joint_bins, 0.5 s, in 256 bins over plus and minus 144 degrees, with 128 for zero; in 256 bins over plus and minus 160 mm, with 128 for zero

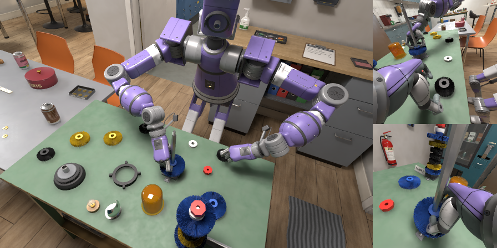R joints 92 40 -82 110 50 -49 63, 501 5 57, -14 36 -92, 94 35 0, 20, tips 18 22 107, 17 69 108, 6 45 63, -10 43 56. L joints 98 82 -95 117 120 -48 -39, 337 221 51, -34 -20 -92, -50 86 0, 29, tips 16 -16 107, 16 -78 108, 6 -43 74, -10 -40 66. Torso joints 399. Base. Camera 948 197 776, -68 -23 -70, -39 92 8

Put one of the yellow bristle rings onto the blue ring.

128 128 128 128 128 128 128 80 127 123 127 127 135 127 128 128 134 128 127 133 128 128 128 128 128 128 128 79 128 128 128 128 128 128 128 128 128 128 128 128 128 128 128 128
